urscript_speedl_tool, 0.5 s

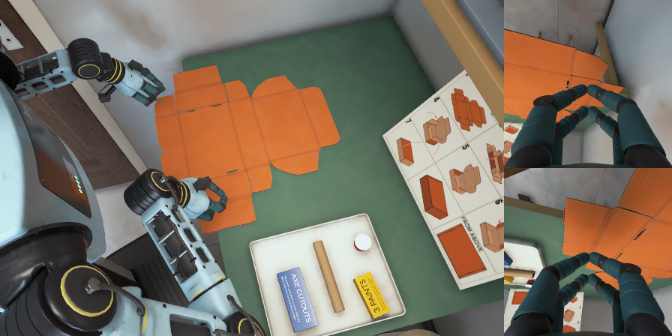R -118 818 306, 44 87 24, -49 0 87, 0, tips 18 -5 130, 19 8 130, -19 7 130, -19 -7 130. L -297 817 627, 44 86 25, -49 0 87, 0, tips 18 6 130, 19 -9 129, -19 -6 130, -19 7 130. Base. Camera 901, -4 90 43, 100 4 0

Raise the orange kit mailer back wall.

speedl(in_tool([-0.004, 0.002, 0.004, 0.00, 0.01, 0.00]), a=5) # right
rq_move(255) # right
set_thumb([0.000, 0.000, 0.000]) # right
set_index([0.000, 0.000, 0.000]) # right
set_middle([0.000, 0.000, 0.000]) # right
set_ring([0.000, 0.000, 0.000]) # right
speedl(in_tool([-0.003, 0.002, 0.005, 0.00, 0.01, 0.00]), a=5) # left
rq_move(255) # left
set_thumb([0.000, 0.004, 0.001]) # left
set_index([0.000, -0.005, 0.001]) # left
set_middle([0.000, -0.008, 0.002]) # left
set_ring([0.000, 0.006, 0.001]) # left
set_base([-0.001, -0.001, 0.001])
